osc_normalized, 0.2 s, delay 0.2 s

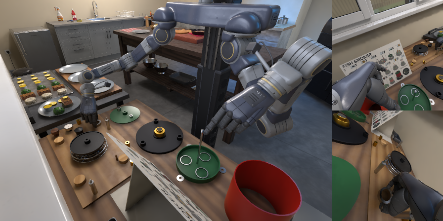R 531 -252 23, 0 0 -100, 50 87 0, 28, tips 15 16 125, 15 75 126, 6 43 75, -10 40 66, -22 39 60. L 371 351 282, -5 -37 -93, -99 13 0, 72, tips 15 12 123, 15 -106 124, 6 -44 75, -10 -40 66, -21 -39 60. Base. Camera 741 526 582, -56 -61 -56, -74 67 0

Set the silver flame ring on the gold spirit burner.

[0.000, 0.000, 0.000, 0.000, 0.000, 0.000, 0.78, 0.006, 0.072, -0.013, 0.011, -0.062, -0.018, 0.000, 0.000, -0.012, 0.000, -0.001, -0.023, 0.005, 0.006, -0.017, 0.000, 0.000, 0.000, 0.000, 0.000, 0.000, -0.50, 0.000, 0.000, 0.000, 0.000, 0.000, 0.000, 0.000, 0.000, 0.000, 0.000, 0.000, 0.000, 0.000, 0.000, 0.000, 0.000, 0.000, 0.000]
